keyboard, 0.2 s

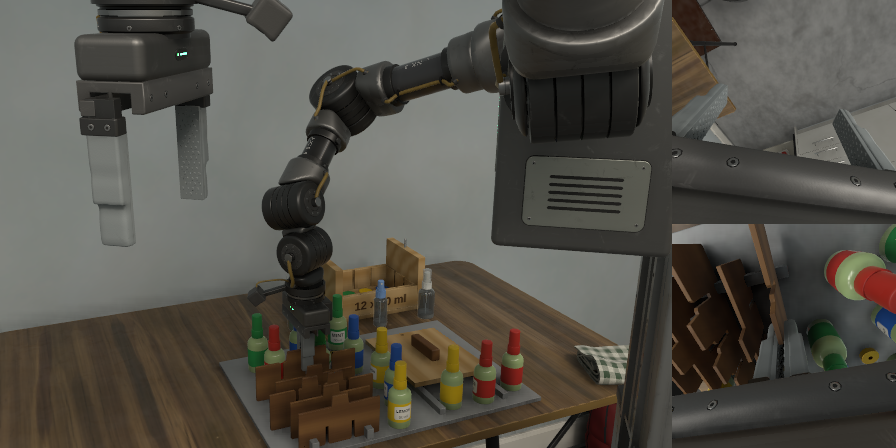R -52 610 1158, 0 100 0, -40 0 92, 4. L -128 142 511, 0 100 0, -23 0 -97, 110. Base. Camera 1441, 0 29 96, 100 0 0

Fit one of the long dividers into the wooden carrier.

R> r39 x4
